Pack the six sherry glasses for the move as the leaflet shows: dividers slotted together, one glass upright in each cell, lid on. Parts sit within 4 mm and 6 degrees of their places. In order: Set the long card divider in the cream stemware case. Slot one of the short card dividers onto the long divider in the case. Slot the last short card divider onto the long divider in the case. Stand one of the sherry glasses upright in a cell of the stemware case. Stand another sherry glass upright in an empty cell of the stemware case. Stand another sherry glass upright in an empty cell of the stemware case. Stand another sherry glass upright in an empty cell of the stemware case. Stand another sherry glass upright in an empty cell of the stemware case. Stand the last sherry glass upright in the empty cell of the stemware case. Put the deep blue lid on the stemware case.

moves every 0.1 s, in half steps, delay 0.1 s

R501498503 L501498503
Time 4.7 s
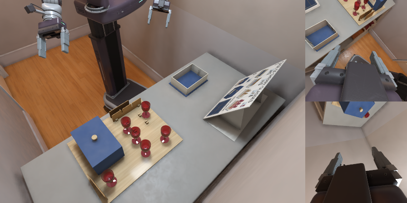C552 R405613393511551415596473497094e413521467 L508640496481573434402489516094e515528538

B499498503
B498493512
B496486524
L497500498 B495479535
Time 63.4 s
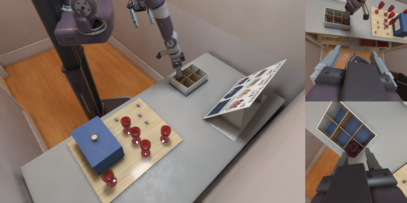C552 R537682441530595501501501400068e485565440 L489640497530573439417488446094e465528533

R426496418498526500500
R423500416498526500500
R421502415500528502500
R421500415500532502500
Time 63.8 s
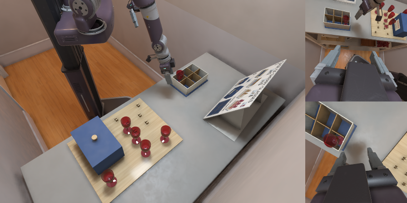C552 R522681425529595495482500402068e475562432 L489640496530573439417488446094e465528533

R420500413500532500500
R420500413500534500500
R420500413498536500500
R423500414498538500500
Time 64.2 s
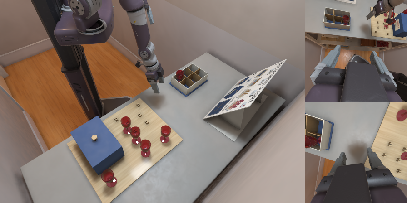C552 R506681408528595489459501409068e469560423 L489640496530573439417488446094e465528533

R424500418499538502500
R425500422499538502500
R425498424498538500500
R427498423498538500500
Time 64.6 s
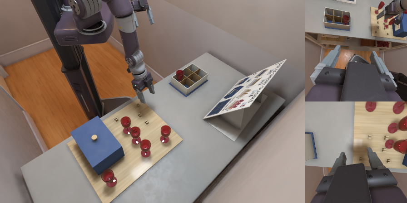C552 R491681391523596482435501424068e462559414 L489640496530573439417488446094e465528533

R427498423499538502500
R425498424499536502500
R429498429498534500500
R435498436498530500500
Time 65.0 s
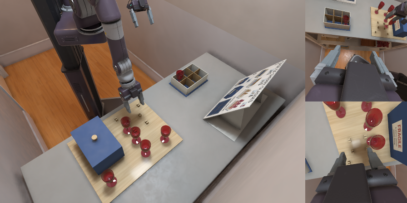C552 R476681375517596476417501444068e454559405 L489640496530573439417488446094e465528533

R449498453499522502500
R466498469499514502500
R482498484498508500500
hold
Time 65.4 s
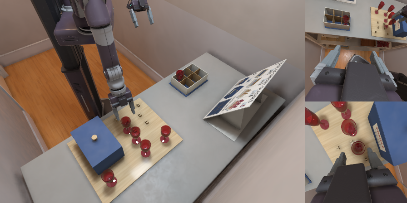C552 R468681366513596474410500456068e451560402 L489640496530573439417489445094e465528533

hold
R496498501
hold
hold
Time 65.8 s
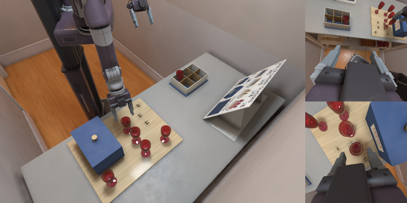C552 R468681366513595473410500457068e451560402 L489640496530573439417489445094e465528533

hold
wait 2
R501510498
R504524493498500500500e511520479
R505532488e518526467
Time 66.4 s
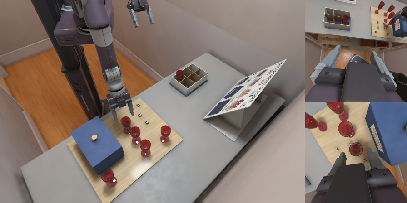C552 R468682366513595473410500457068e451561401 L489640496530573439417489445094e465528533

R503534489e518528465
R502530491e510526475
R503520495e504522491 Le498500500
R502508500
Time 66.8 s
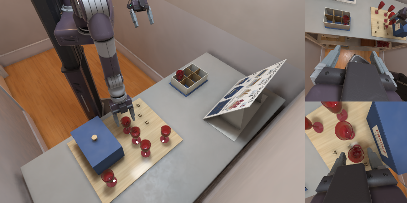C552 R469690363512595473410499457068e454567395 L489640496530573439417489445094e465528533

R499500502
hold
hold
hold
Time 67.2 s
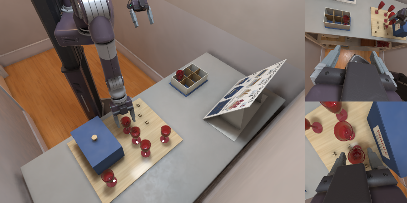C552 R469691363513595472410499457068e454569394 L489640496530573439417489445094e465528533

R499498502500500500477
hold
hold
R499498502500500500497
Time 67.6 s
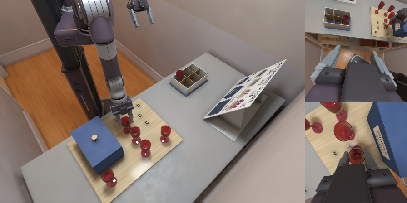C552 R469691363513595472410499457047e454569395 L489640496530573439417489445094e465528533

hold
hold
R498474500500500500496
R503452503500498500500
R527444518500490498500
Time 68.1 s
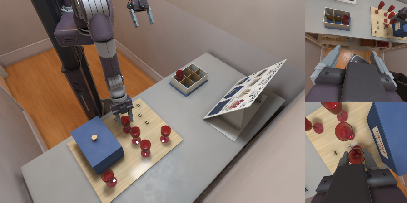C552 R469686363513595472410499456047e454564396 L489640496530573439417489445094e465528533

R552448534500480498505
R574458548502472500500
R588470554502468500500
R591480560501466498500
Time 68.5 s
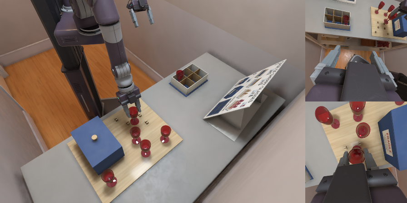C552 R483677371518595475420499440047e460556403 L489640496530573439417489445094e465528533

R591482566501466498500
R589482568501468498500
R588484571501468498500e549488533
R587484575501468498500e557486529 Le502500501
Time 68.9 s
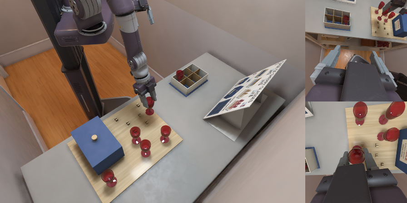C552 R500675382523595480434500425047e466555410 L489640496530573439417489445094e465528532

R585484578500468498500e559486531 Le498500500
R582484579500468500500e560486532 Le496500501
R580484581502470500500
R579484583501472498500
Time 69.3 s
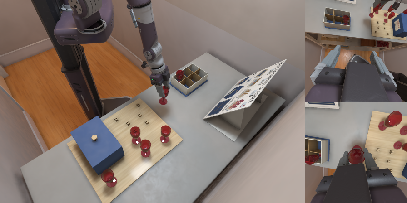C552 R520671399527595487456501410047e480551418 L489640496530573439417488445094e465529533

R577482584501474498500
R575480586500474498500
R573482587500476500500
R573480587500478500500
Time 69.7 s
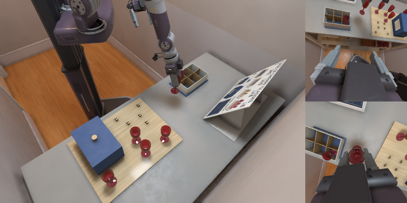C552 R536668416529595492473501404047e487552428 L489640496530573439417489445094e465528533

R569482586500478498500
R563482579501480498500
R554484569502484500500
R539488550502490500500
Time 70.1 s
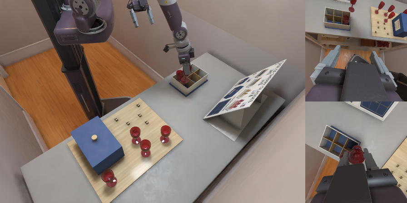C552 R551665432530595496487500401047e492553437 L489640497530573439417489445094e465528533

R525490533501494498500
R510492516500496498500
R501496506
hold
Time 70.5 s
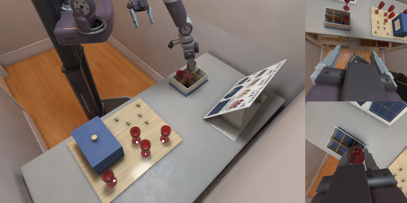C552 R554664436531595497490500401047e493554439 L489640497530573439417489445094e465528533

hold
hold
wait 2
R498520499
R500546498499500502500
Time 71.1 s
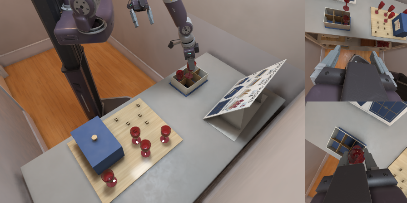C552 R554666436530595497490500401047e494555439 L489640497530573439417489445094e465528533

R500570498496500501500
R500584500
R498584500
R498574500
